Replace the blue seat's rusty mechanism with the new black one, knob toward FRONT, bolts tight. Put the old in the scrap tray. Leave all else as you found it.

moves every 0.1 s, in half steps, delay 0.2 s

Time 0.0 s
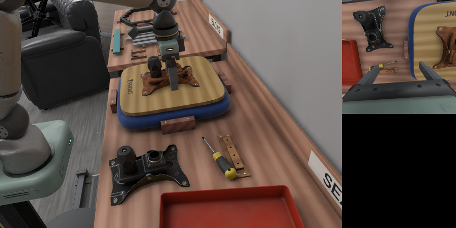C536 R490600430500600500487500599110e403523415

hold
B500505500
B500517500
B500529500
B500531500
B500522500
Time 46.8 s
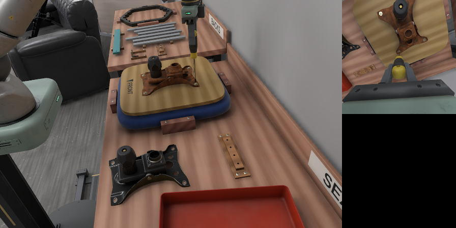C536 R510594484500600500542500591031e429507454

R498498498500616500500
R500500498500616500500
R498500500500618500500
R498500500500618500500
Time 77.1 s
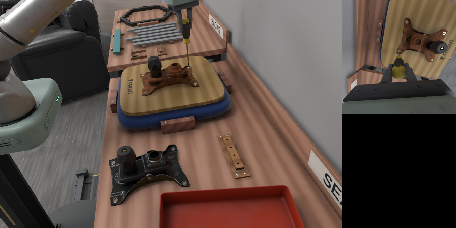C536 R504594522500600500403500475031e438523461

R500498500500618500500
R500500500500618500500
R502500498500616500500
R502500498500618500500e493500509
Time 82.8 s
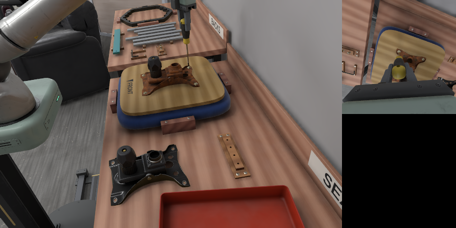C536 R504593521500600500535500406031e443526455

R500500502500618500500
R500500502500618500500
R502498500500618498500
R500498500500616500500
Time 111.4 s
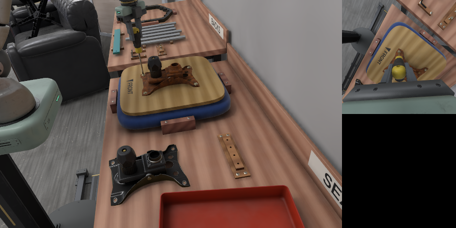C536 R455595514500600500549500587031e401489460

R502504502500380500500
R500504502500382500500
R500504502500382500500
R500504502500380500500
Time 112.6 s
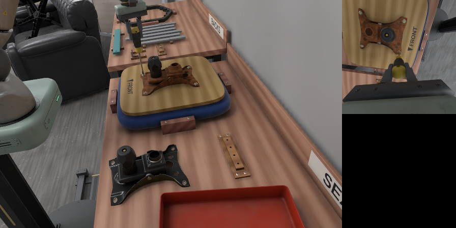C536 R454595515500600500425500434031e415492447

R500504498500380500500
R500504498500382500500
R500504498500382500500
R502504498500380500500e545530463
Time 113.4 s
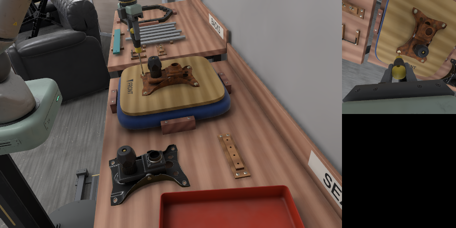C536 R454595514500600500569500427031e428500436

hold
R500502500
R500496500
R500488500500508500500
R500488500500550500500
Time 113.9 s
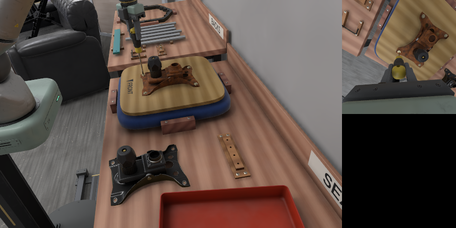C536 R454595514500600500572500431031e428500436

R500494500500594500500
R501498504500614500500
R500498502500616500500
R500500502500616498500
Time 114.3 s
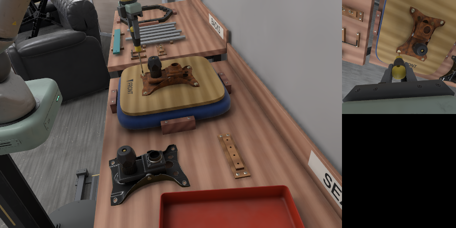C536 R454594514499600500521500402031e423496439

R500500500500618498500
R502498502500618500500
R502498502500616500500
R502500502500616500500
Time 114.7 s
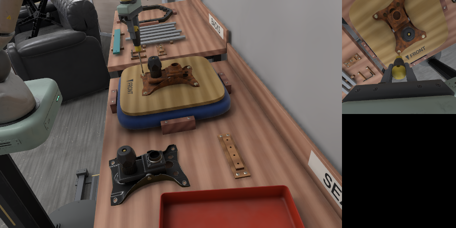C536 R454594515500600500446500416031e416493445

R502500500500618500500
R502498500500618500500
R502500500500618500500
R502500500500618500500
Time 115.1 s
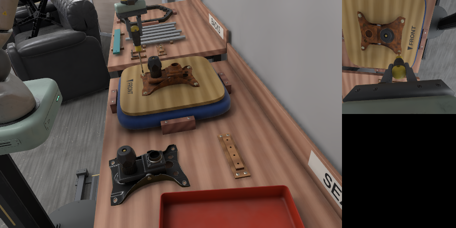C536 R455593515500600500401500490031e410491450

R502500498500616500500
R500500498500616500500
R500500498500618500500
R500498498500618500500
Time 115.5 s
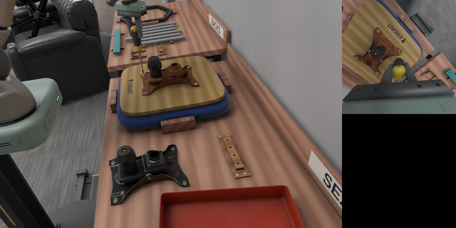C536 R455594515500600500438500579031e406490454

R500498498500618500500
R500500498500618500500
R500500498500618500500
R500500498500616500500
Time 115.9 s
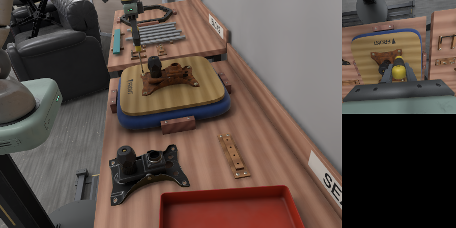C536 R455593514500600500512500599031e401489458

R498500498500616500500
R498500500500618500500
R498498500500618500500
R498500500500616500500
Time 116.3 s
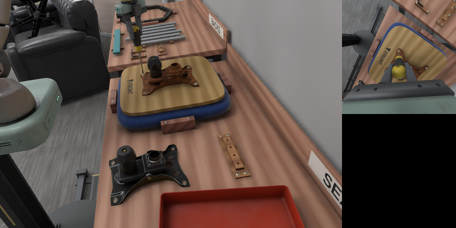C536 R455594514500600500585500552031e397489462

R498500500500616500500
R498500500500618498500
R498500500500610498500
R498508500500568500500
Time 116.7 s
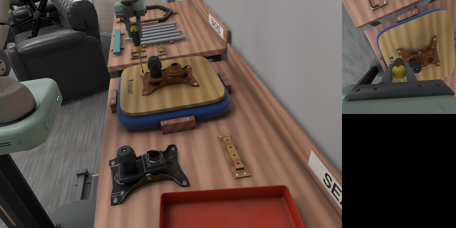C536 R455593514500600500594500466031e393489466

R500514500500514502500
R502510500498452500500e507504503
R502504500500406500500
R502504498500386500500
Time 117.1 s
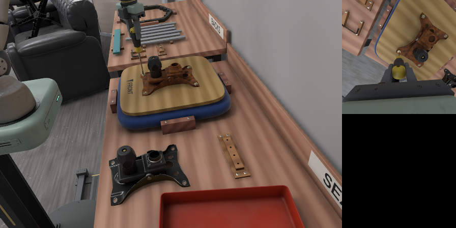C536 R454595514500600500577500436031e392490468

R502504498500382500500
R502504500500382500500
R502504500500382500500
R502504500500380500500
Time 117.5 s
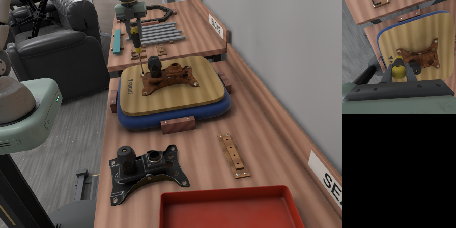C536 R455595514500600500596500527031e396489464

R502504500500380500500
R502504502500382500500
R502504502500382500500
R502504502500380500500
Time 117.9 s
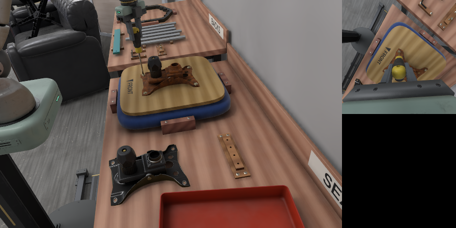C536 R455595514500600500539500592031e401489460

R502504502500380500500
R500504502500382500500
R498504502500382500500
R498504502500382500500
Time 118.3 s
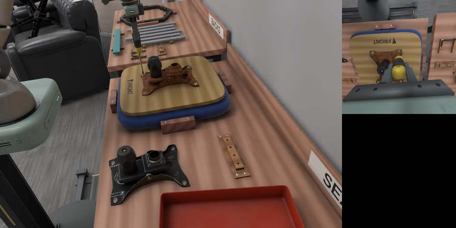C536 R455595514500600500462500592031e405490456

R498504502500382500500
R498504500500380500500
R498502500500380500500
R498502500500382500500
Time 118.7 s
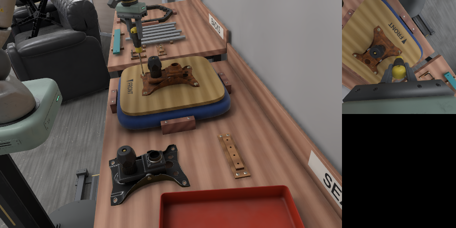C536 R455595515500600500404500528031e409491452

R498502500500382500500
R498502500500382500500
R500502498500382500500
R500502498500382500500
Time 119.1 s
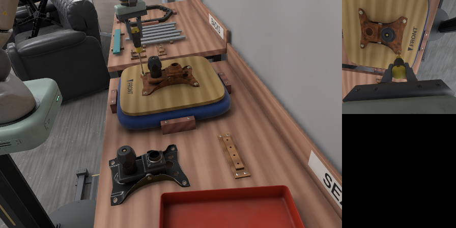C536 R454595515500600500418500442031e414492447

R500502498500380500500
R500502498500382500500
R500502498500382500500
R500502498500382500500e544528467
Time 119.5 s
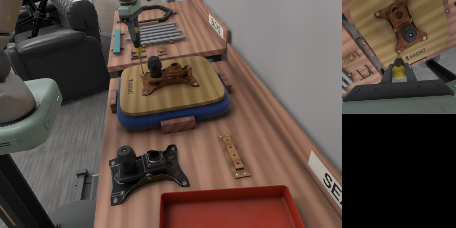C536 R454595515500600500495500400031e420495441

R502502498500390500500
R502502500500432502500
R500502500
hold
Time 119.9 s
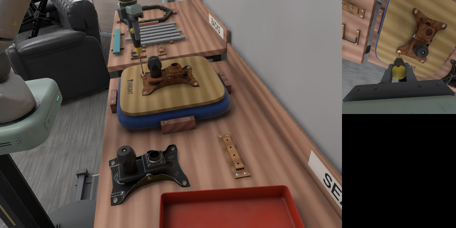C536 R454595514500600500571500430031e428500436

R500502500500500500500
hold
hold
R500498500
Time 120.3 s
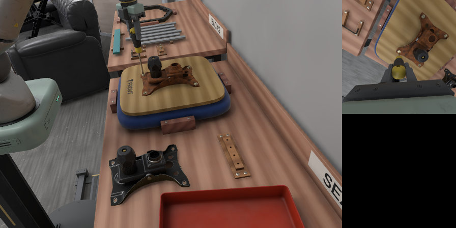C536 R454595514500600500573500431031e428500436

R500494500
R500486500
R500482498500508500500
R501478492500542500500
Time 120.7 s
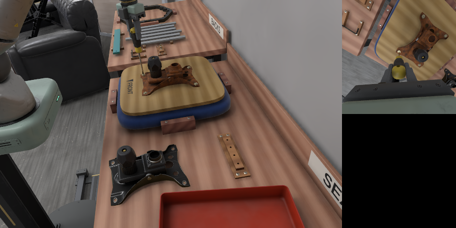C536 R454594514500600500573500431031e427500435

R504478483500578500500
R503486477500596500500
R504494471500602500500
R505498467500604500500
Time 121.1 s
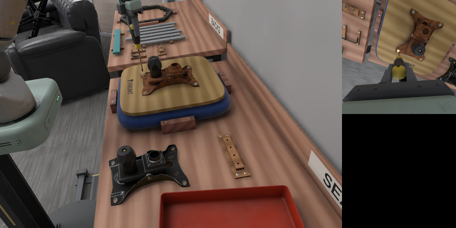C536 R455590511500600500530500405031e421494436

R505500467500604500500
R505502467498604500500
R505500467498604500500
R505500467500604500500
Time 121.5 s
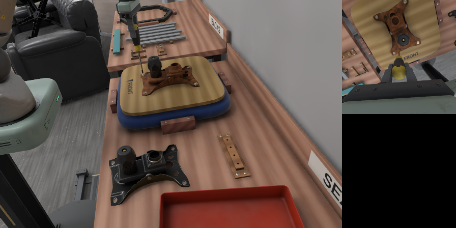C536 R456590504500600500453500412031e413489436

R505500467500604500500
R505500465500606500500
R505500467500604500500
R505500467498604500500
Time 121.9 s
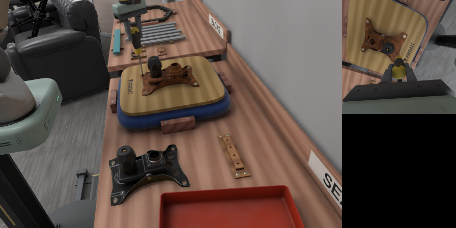C536 R457590496500600500404500473031e406485437

R505502467498604500500
R507500467500604498500
R505500467500606500500
R505500467500606500500
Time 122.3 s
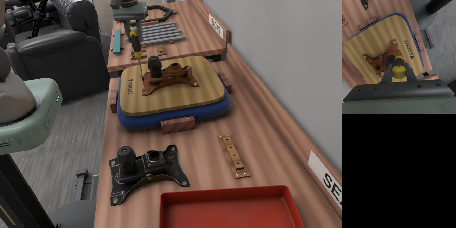C536 R458590489500600500413500550031e401483438

R505500467500604500500
R505502467500604500500
R506506469500598500500
R504514475500568500500
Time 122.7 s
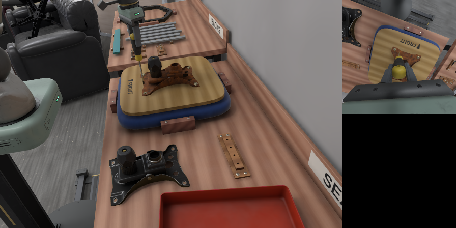C536 R460590481500600500476500597031e398482438

R503520481500534500500
R501516490500514500500
hold
hold
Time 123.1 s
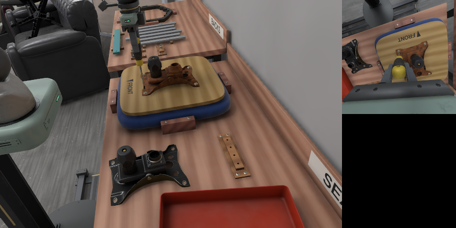C536 R460594477500600500510500599031e398482439

hold
hold
R500504500
R500510500
R500512500
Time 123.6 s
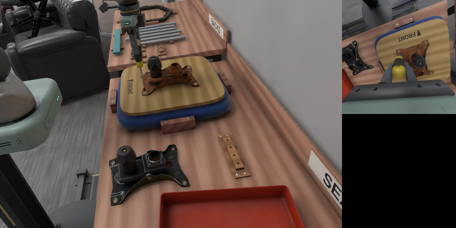C536 R460594477500600500510500599031e398482439

R500510500500492500500
R500506500500454500500
R500506502500414500500
R500504502500394500500
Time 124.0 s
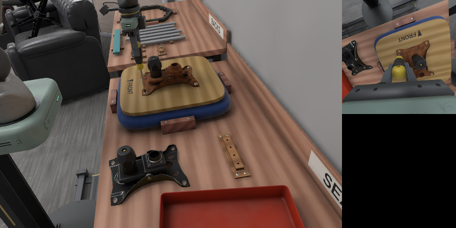C536 R460596477500600500503500600031e400482439

R500504500500390500500
R500502500500390500500
R498502500500390500500e515504478
R498502500500390500500
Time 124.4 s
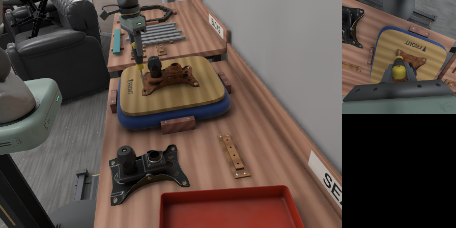C536 R460596478500600500431500573031e402483435

R498502500500390500500
R498502500500390500500
R498502500500390500500
R498502498500392500500
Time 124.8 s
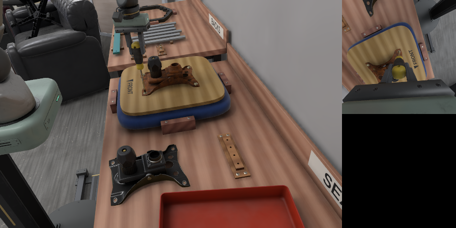C536 R460596478500600500400500498031e404484431

R498502498500392500500
R500502498500390500500
R500502498500390500500
R500504498500390500500
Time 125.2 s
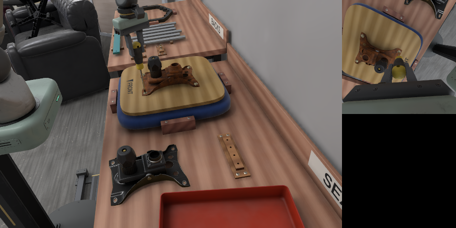C536 R459596478500600500443500418031e407485426

R500504498500390500500
R500504498500390500500
R502502498500398500500
R502502498500438500500
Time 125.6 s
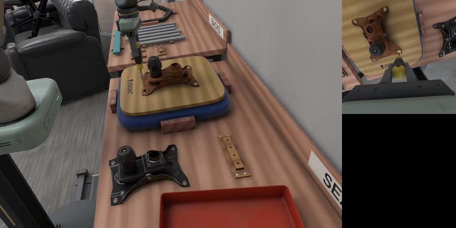C536 R459596477500600500512500401031e411487420

R502502500500480500500
R500502500500496500500
hold
hold
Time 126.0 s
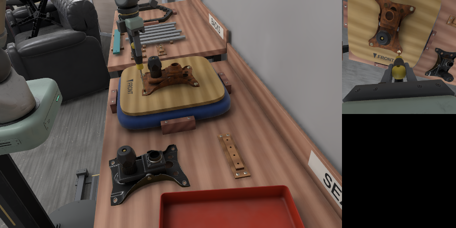C536 R459596477500600500548500413031e413488417

R500496500
R500488500500510500500
R500488500500552500500
R500496502500594500500
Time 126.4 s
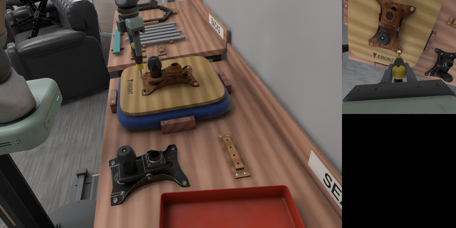C536 R459595477500600500546500411031e412488417

R500500502500614500500
R500500502500616500500
R500498502500616500500
R500498502500616500500
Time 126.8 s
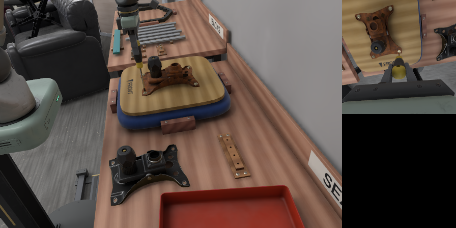C536 R459594477500600500469500405031e407485424

R502500500500618500500
R502500500498618500500
R502500502498618500500
R502500500500616500500
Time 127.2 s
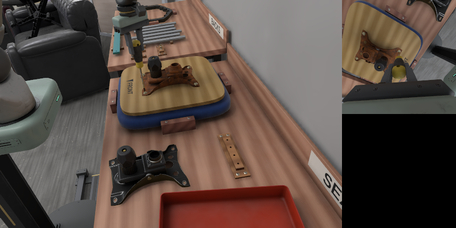C536 R460594478500600500411500454031e404483429

R502498500500616500500
R502498500500618500500
R502500500500618500500
R500500498500618500500
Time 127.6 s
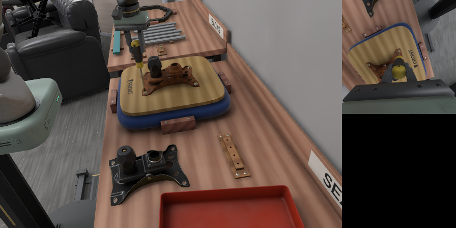C536 R460594478500600500414500551031e401483434

R500500498500618500500
R500500498500616500500
R500498498500618500500
R500498498500618500500
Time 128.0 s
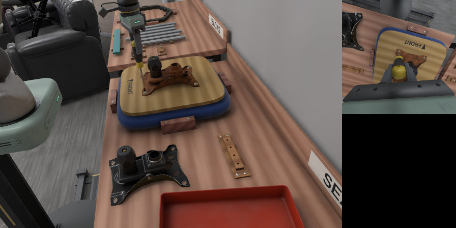C536 R460594477500600500486500599031e399482438

R500500498500616500500
R500500498500618500500
R498500498500618500500
R498500498500616500500e493500507
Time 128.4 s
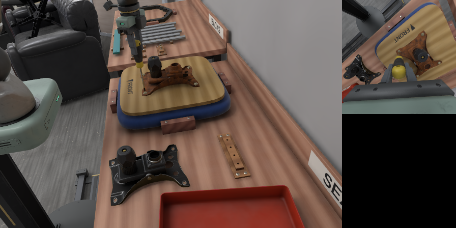C536 R460594477500600500560500580031e397482441

R498500500500616500500
R498500500500618500500
R498500500500618500500
R498500500500612500500
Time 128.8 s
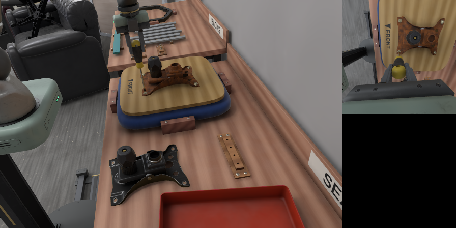C536 R460594477500600500600500503031e395482443

R498500500498584500500
R498500502498554500500
R500498502500540500500
R500498500500538500500
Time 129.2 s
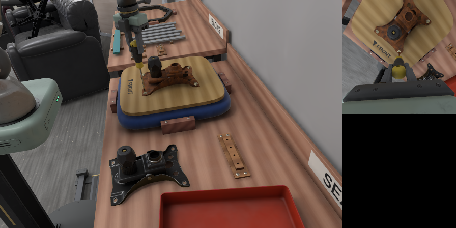C536 R459594477500600500574500433031e394482446

R500500500500538498500
R500502500500536500500e490500518
R500506500500524500500
R500512502500506500500
